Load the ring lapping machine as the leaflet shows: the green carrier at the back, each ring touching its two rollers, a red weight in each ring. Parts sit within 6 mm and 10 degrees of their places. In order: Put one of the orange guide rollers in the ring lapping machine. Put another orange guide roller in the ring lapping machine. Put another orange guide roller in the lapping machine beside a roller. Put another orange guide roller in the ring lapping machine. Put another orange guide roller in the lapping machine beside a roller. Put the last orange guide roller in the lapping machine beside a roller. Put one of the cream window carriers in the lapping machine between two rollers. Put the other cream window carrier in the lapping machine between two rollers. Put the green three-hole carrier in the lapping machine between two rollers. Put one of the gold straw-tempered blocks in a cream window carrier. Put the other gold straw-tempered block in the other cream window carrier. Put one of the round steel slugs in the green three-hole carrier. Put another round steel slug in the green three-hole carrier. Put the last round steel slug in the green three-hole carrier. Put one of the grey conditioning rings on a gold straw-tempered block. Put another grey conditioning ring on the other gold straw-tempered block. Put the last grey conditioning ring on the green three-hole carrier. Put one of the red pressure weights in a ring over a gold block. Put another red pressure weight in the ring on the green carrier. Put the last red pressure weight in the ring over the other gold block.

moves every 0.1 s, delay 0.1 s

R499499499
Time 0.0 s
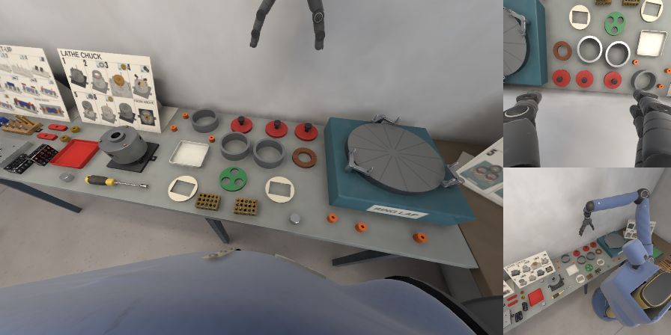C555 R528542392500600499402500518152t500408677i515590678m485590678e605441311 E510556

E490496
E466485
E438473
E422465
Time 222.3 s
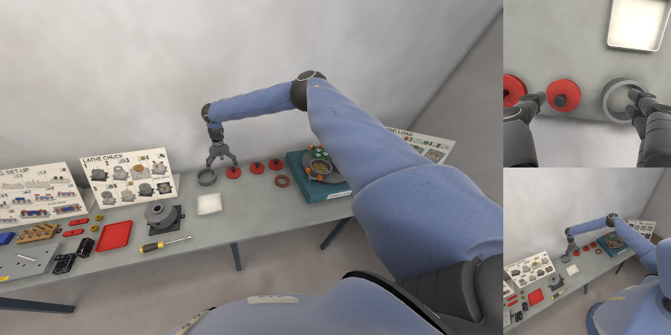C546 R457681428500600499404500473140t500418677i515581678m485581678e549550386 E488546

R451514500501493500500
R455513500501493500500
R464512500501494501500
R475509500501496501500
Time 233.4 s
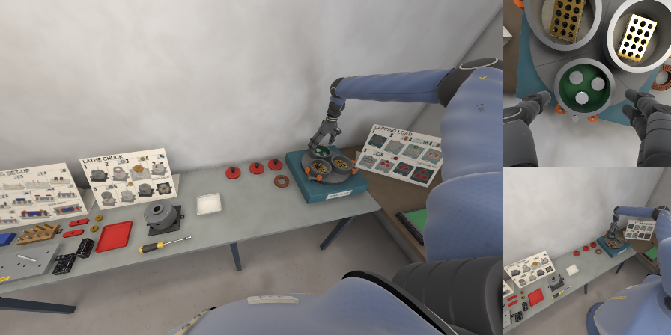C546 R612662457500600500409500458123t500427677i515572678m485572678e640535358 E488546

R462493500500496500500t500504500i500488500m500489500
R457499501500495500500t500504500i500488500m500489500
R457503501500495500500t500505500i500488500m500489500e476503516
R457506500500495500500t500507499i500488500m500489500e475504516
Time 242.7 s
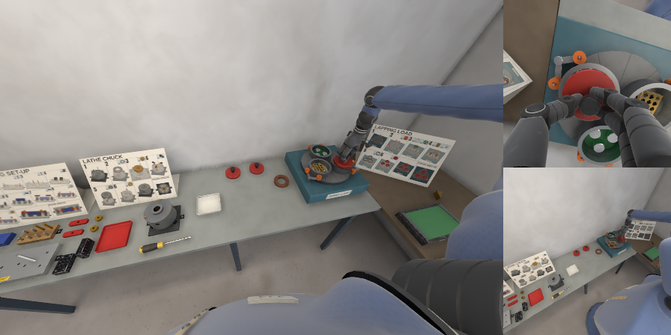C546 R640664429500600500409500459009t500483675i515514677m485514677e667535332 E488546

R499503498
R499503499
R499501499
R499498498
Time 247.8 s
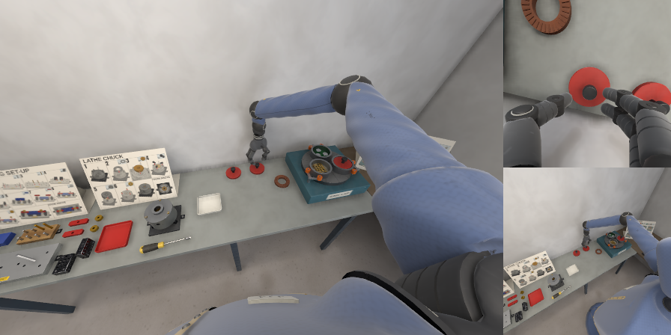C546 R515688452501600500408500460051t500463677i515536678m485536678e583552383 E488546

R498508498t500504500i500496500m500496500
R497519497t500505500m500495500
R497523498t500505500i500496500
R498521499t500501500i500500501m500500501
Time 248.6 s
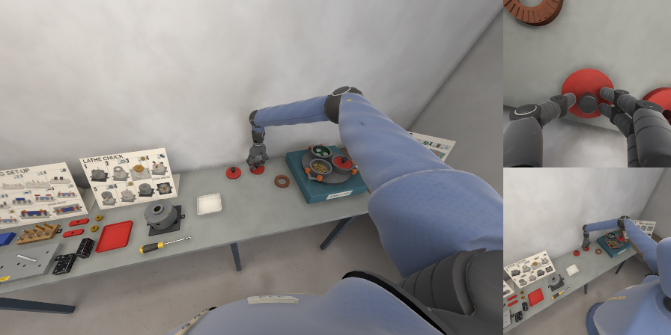C546 R514701452501600500408500460038t500470676i515530678m485530678e580560383 E488546

Rt500499501i500500501m500500501
Rm500502501
Rt500499502i500499501m500499501
R500498499t500504500i500495500m500495500
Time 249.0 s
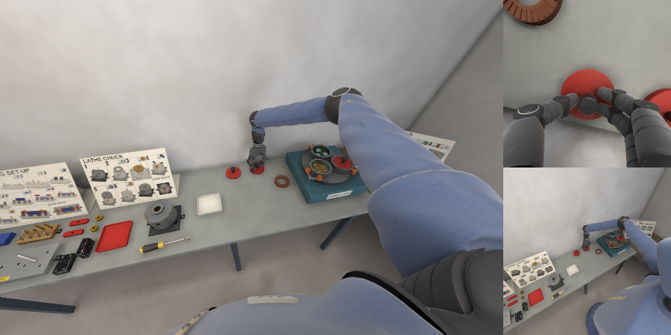C546 R514701452501600500408500460033t500472676i515528678m485528678e580561384 E488546

Rt500505500
Rt500505500i500495500m500495500
Rt500504500i500495500m500495500
Rt500505500m500495500
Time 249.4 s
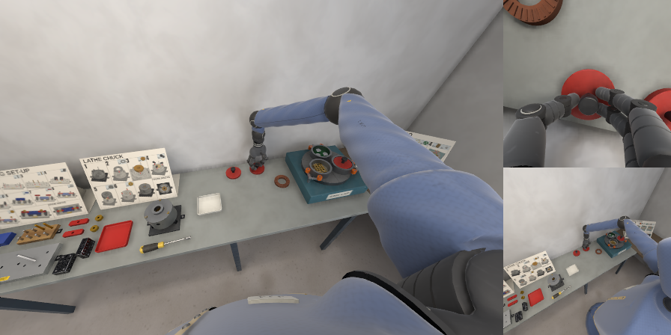C546 R514701452500600500408500460024t500476676i515523678m485523678e580561384 E488546

Rt500505500i500495500m500495500
Rt500499500i500495500m500495500
Ri500495500m500495500
Ri500495500m500499500
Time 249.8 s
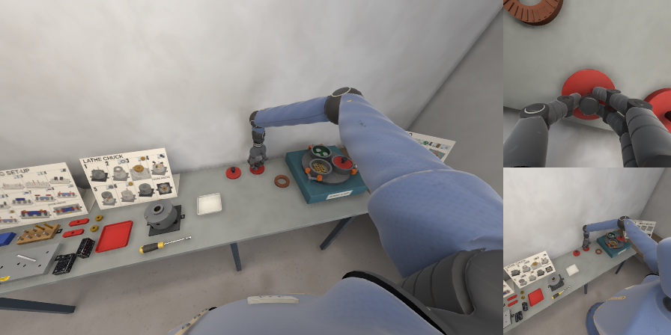C546 R514701452501600500408500460016t500479677i515518678m485518678e580561383 E488546

Ri500495500m500501500
Rt500505499i500497499m500497499
Rt500513495i500492496m500490496
Rt500520492i500487494m500484494
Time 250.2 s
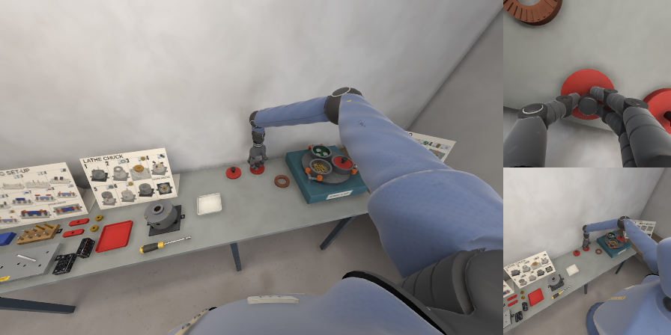C546 R514701452501600500408500460014t500478677i515514678m485516678e580561384 E488546

Rt500520491i500485493m500484493
Rt500516494i500487495m500487495
Rt500512496i500490497m500491497
hold
R499497499500500501500
Ri500491496
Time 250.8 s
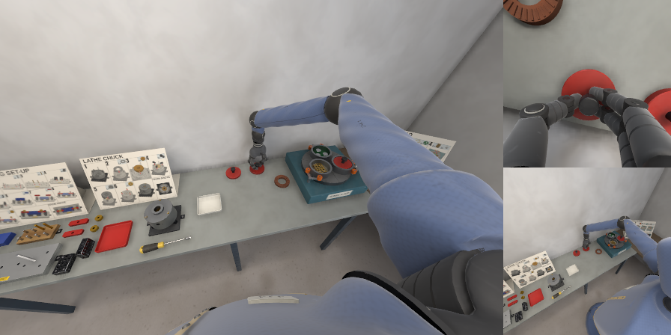C546 R514702452501600500408501460009t500481676i515513677m485513677e580561383 E488546

R499496499
R499489499
R501481499t500513495i500490496m500489496e501489501
R510470499t500516493i500488495m500488495
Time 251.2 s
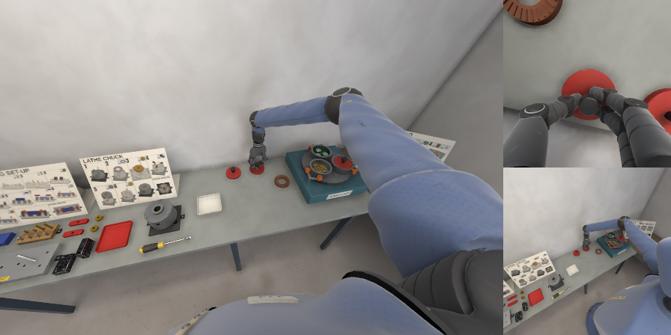C546 R514701451500600500408500460010t500481676i515513677m485513678e581560383 E488546

R520461499t500518492i500486494m500486494
R530459500m500485494
R538462501t500518492
R542466502
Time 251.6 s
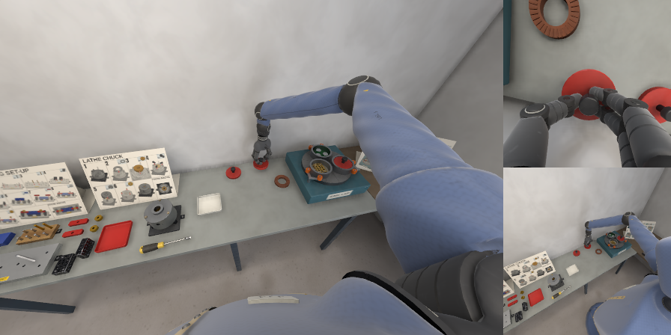C546 R523688452500600500408500460009t500482676i515513677m485513678e591550382 E488546

R544468502e530482491
R544470501e529483490
R544470502e529484489
R545472501e527490489
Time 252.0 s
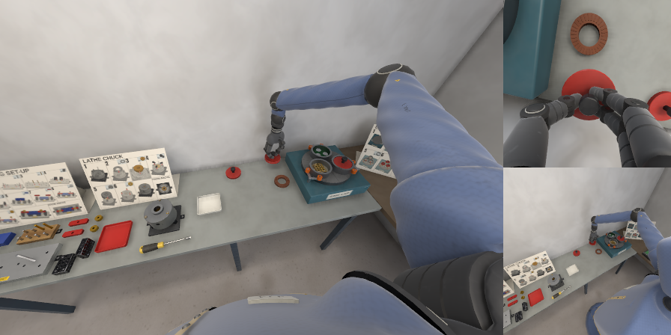C546 R542675453500600500408500460009t500481676i515513677m485513677e606542377 E488546

R547474501e527491488
R548476501e524489488
R547476501500499500500e523491488
R547477501e522492488
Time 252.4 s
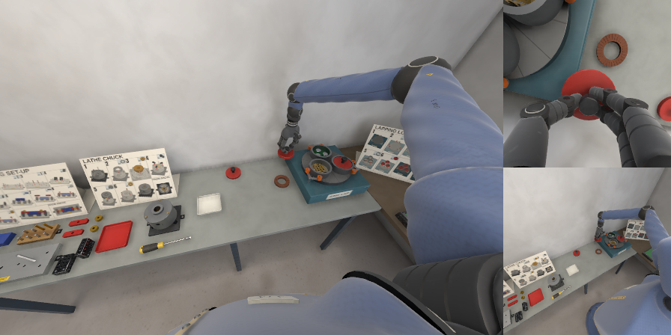C546 R562666454500600500408500460009t500481676i515513677m485513677e620536371 E488546

R547479501e520492488
R548481501e519494488
R549481501e519497488
R549484501e516500490
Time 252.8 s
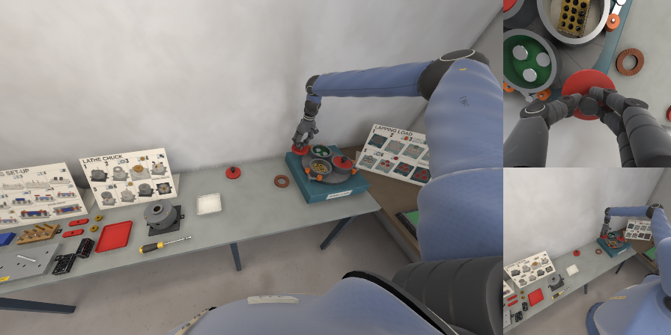C546 R583659455499600500409499459009t500481676i515513677m485513677e631532364 E488546

R549488501e513498491
R548493501e510500493
R545498501e508505495
R532503501e503509499
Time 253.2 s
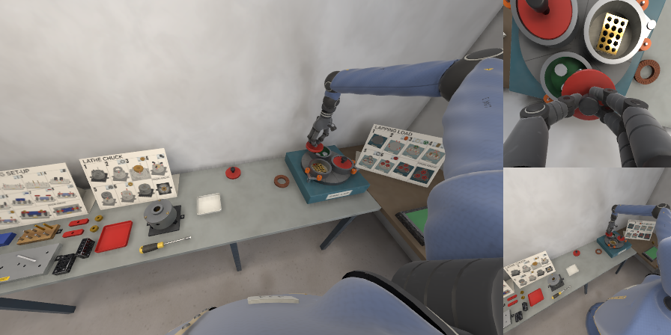C546 R605656456499600500409499459009t500481676i515513677m485513677e639530358 E488546

R520507499e499509502
R508503499
R501497498
hold
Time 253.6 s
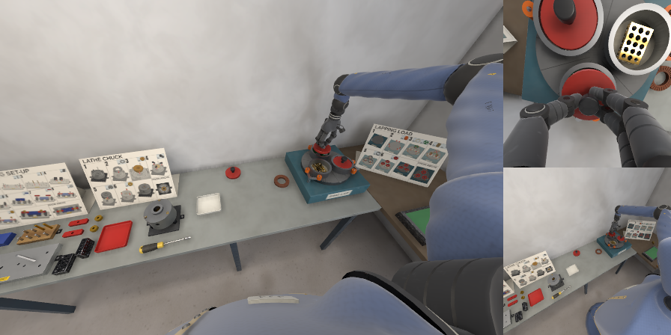C546 R616660456499600500409499459009t500481676i515513677m485513677e641532356 E488546

hold
R499495499
hold
R499499499
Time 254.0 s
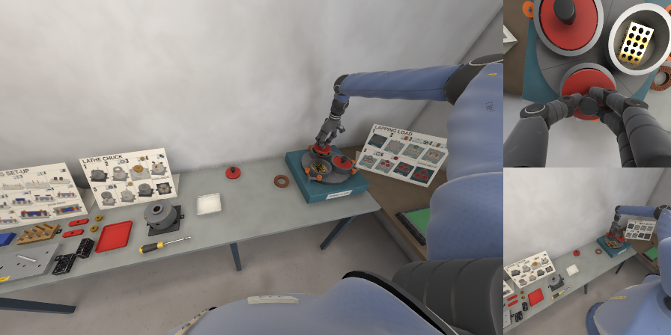C546 R616660456499600500409499459009t500481676i515513677m485513677e642532356 E488546

R499505499
R499509499
R499508499
R499506498
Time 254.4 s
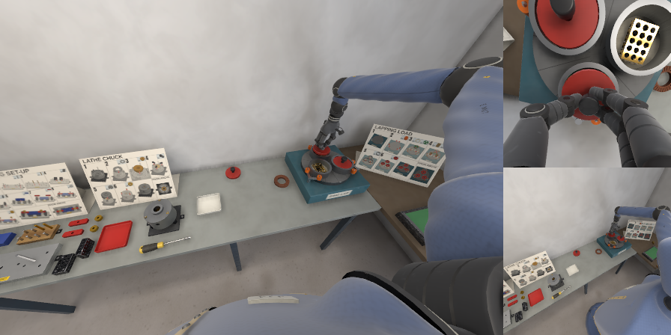C546 R616664456500600500409499459009t500481676i515513677m485513677e641535357 E488546

R500505498
R500503498
hold
hold
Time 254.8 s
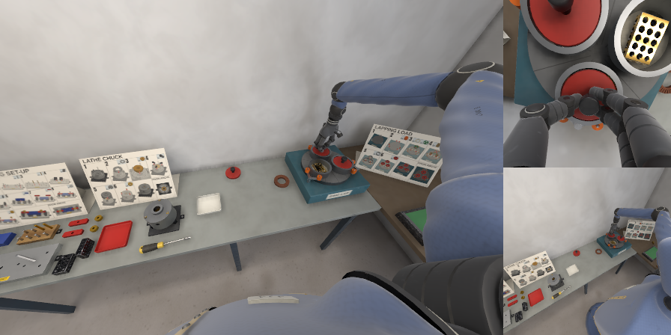C546 R616668457500600500409500459009t500482675i515513677m485513677e641537358 E488546

hold
R499501498t500509496i500493497m500492497
R499500498t500499500i500499500m500499500
Rt500498500i500502500m500502500
Rt500497500i500503500m500503500
Rt500497500i500505500m500505500
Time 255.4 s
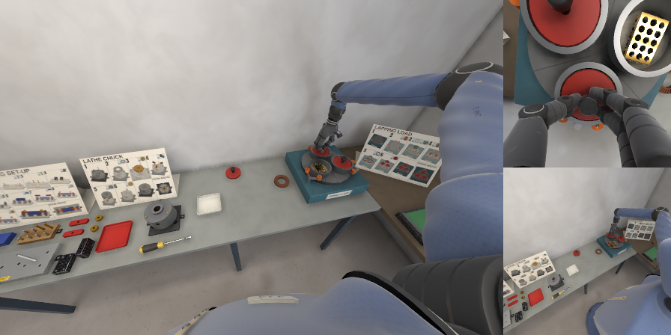C546 R616668457500600500409500459011t500480675i515513677m485513677e640537359 E488546

Rt500491501i500512501m500512501
Rt500486501i500517501m500517501
R500499498t500485502i500517501m500518501
Rt500487502i500514501m500514501
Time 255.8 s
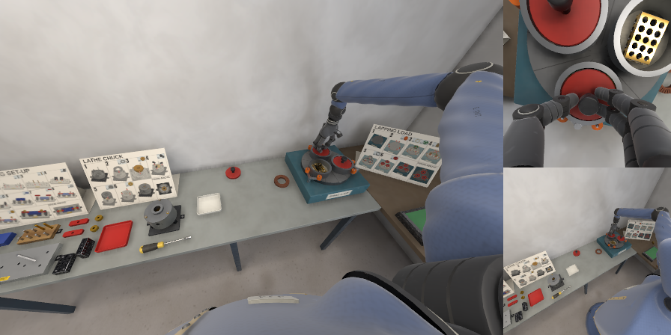C546 R616668457500600500409500459031t500471676i515525677m485525677e640537358 E488546

Ri500509500m500510500
Rt500499500i500501500m500501500
Rt500510498i500491499m500491499
Rt500519495i500484497m500483497
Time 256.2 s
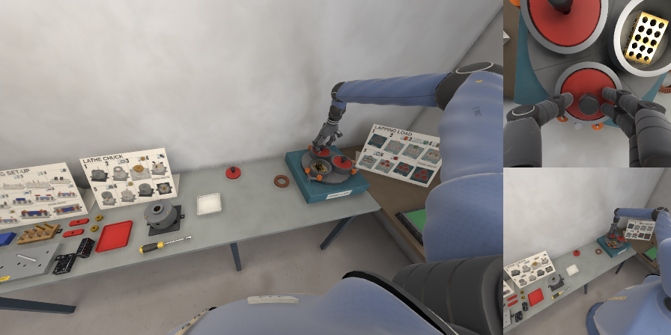C546 R616667457500600500409500459048t500464677i515534678m485535678e641537358 E488546

R499499498t500521494i500483496m500483496
R499492498t500508497i500493498m500493498
R499483498t500491502i500508501m500508501
R499473498t500483504i500515503m500515503
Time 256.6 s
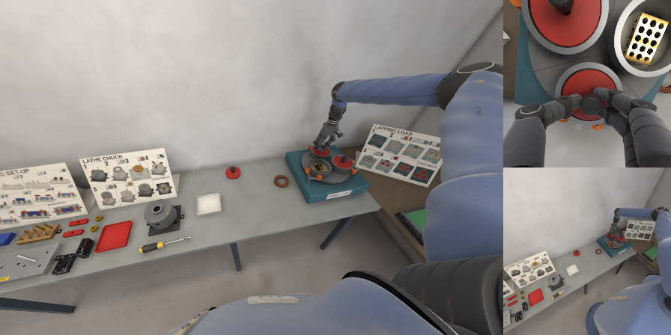C546 R616667456500600500409499459020t500479673i515521676m485522676e640537358 E488546

R497466498501499499500t500484504i500513502m500513502e498486500
R489472496500498499500t500490502e494488503
R478480496500498500500e491493506
R465488496500497500500i500501500m500501500e487495509
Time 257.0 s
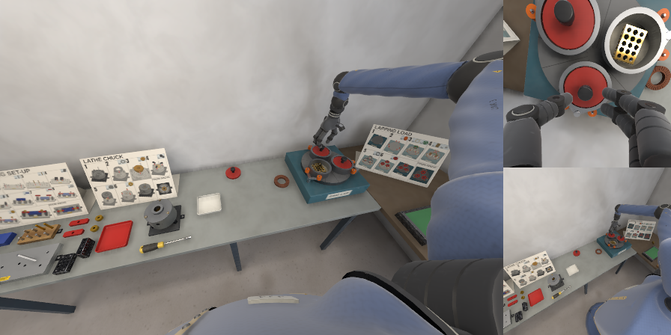C546 R613655456500600501410500457050t500463677i515536678m485536678e642531357 E488546

R454495495499496500500
R449500494499496500500
R447503492500496500500
R448504492500496500500
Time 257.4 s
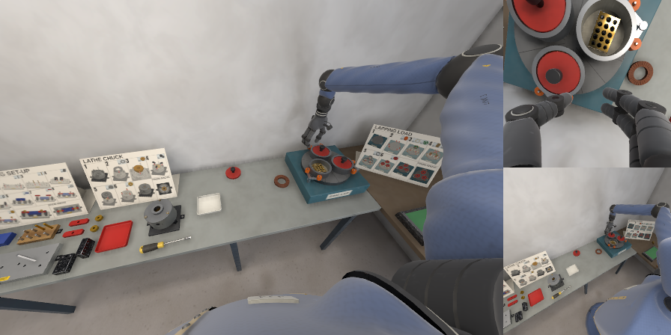C546 R593654454500600500412500452051t500462677i515536678m485536678e637529360 E488546

R448505493500496500500e474504517
R448507493500496501500e473504517
R447508493500496501500e472507517
R447510493500496500500e470508517
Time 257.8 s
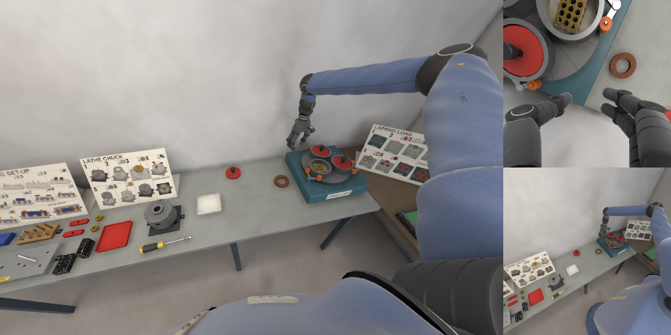C546 R571658452500600500415500447051t500462677i515536678m485536678e627529366 E488546

R448510493500496500500
R449509493500496501500
R449510493500496501500
R449511493500496500500e466511515
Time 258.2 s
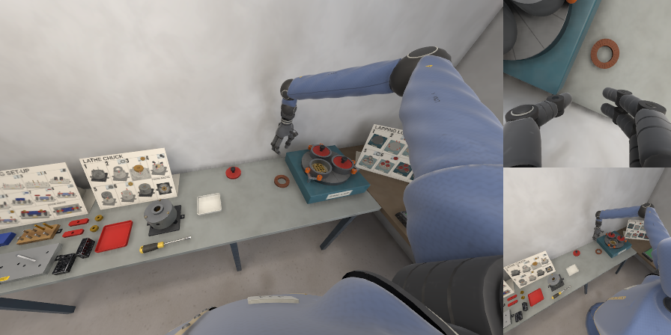C546 R548663450500600500419500442051t500462677i515536678m485536678e615532373 E488546

R448512493500496500500e462508515
R448512493500496500500
R449512494501496500500
R450513493501496501500
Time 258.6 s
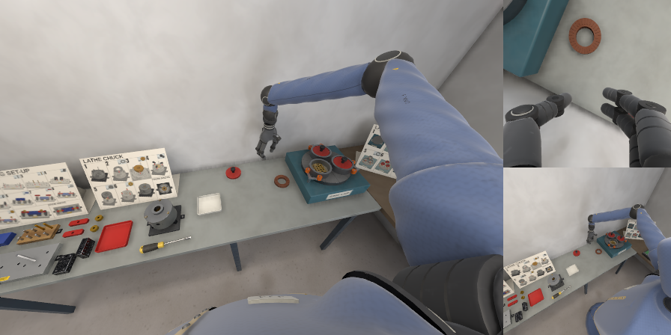C546 R526669447501600500422500437051t500462677i515536678m485536678e599535379 E488546

R450514493500496501500
R450513494500496500500e458513510
R449514493501496500500e456512508
R449515493501496500500
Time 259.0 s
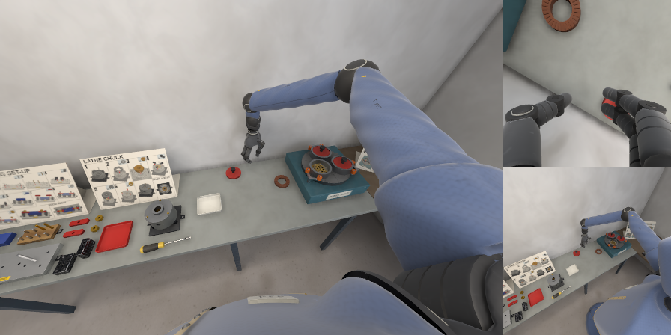C546 R504676445500600500426500432051t500462677i515536678m485536678e582542384 E488546

R451517493500496500500
R453515494501496501500
R456516494501496501500
R465514495500497500500
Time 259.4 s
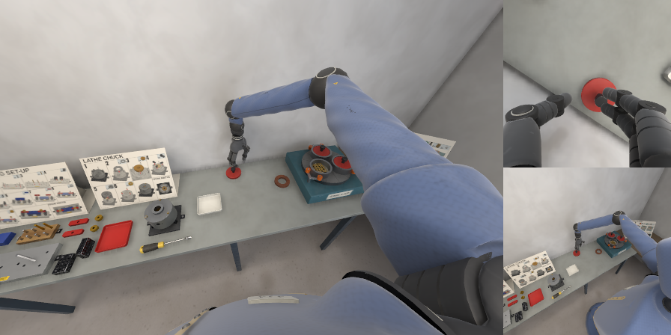C546 R483683443500600500431500428051t500462677i515536678m485536678e564547386 E488546

R476511496500498500500
R488505497501499500500e487506498
Re493502500
R500498499
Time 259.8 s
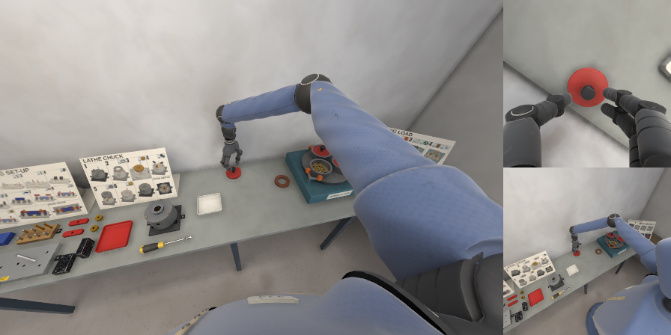C546 R474688442501600500433500426051t500462677i515536678m485536678e554551386 E488546

hold
hold
hold
R499509499t500505500i500495500m500495500
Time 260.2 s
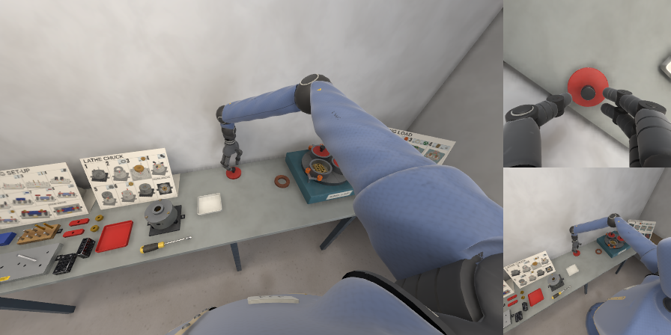C546 R474688442500600500433500426051t500462677i515536678m485536678e553552386 E488546

R499519499
R499524499t500505500i500495500m500495500
R499522499i500499500m500498500
R499518498t500509498i500494499m500494499
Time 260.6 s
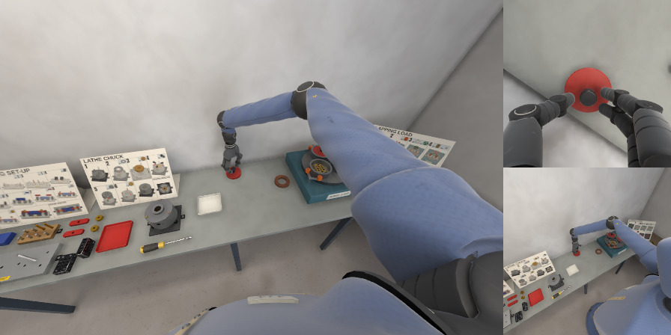C546 R474697442500600500433500426041t500467677i515531678m485531678e551557385 E488546

R499511499t500503499i500498499m500498499
R500505499t500508498i500493499m500493499
R500501498500500501500t500497501i500501501m500501501
hold
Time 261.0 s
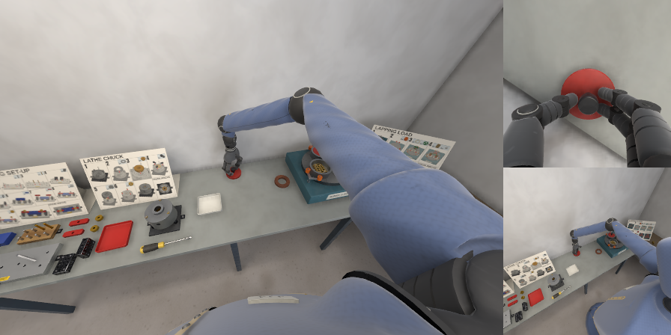C546 R474702442500600500433500426030t500474675i515527677m485527677e550561385 E488546

R500498499
hold
hold
Rt500505500i500495500m500495500
hold
